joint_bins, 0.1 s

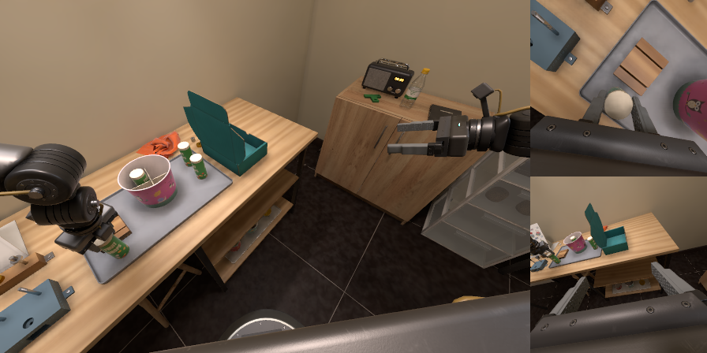R joints -6 79 27 121 -51 19 -94, 480 -392 311, 59 67 -44, 72 -69 -8, 110. L joints 112 45 -135 132 -74 -17 60, 407 403 99, 12 30 -95, 93 -38 0, 43. Torso joints 725. Base. Camera 127 -10 618, 65 -8 -75, -13 -99 0

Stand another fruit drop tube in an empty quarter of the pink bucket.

128 127 129 128 127 128 128 255 137 129 130 132 124 136 129 95 128 128 128 128
